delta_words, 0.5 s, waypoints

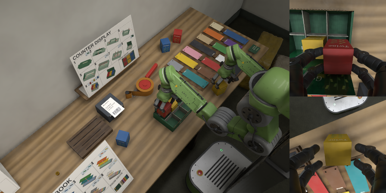R 443 1182 867, 1 100 0, -88 1 -48, 67, tips 18 -42 146, 18 41 146, -18 41 146, -18 -40 146. L 97 1136 687, 0 100 -1, -67 -1 -75, 50, tips 18 33 146, 18 -32 146, -18 -32 146, -18 33 146. Base. Camera 1272, -1 84 55, 100 1 0

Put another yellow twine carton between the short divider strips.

R right 1 down 12 near 1 tipaway 0 close 16t500510501i500495501m500495501r500504501 L left 3 down 43 near 6 tipaway 4 tipright 3 close 15t500487497i500519495m500519495r500481495 B500500500
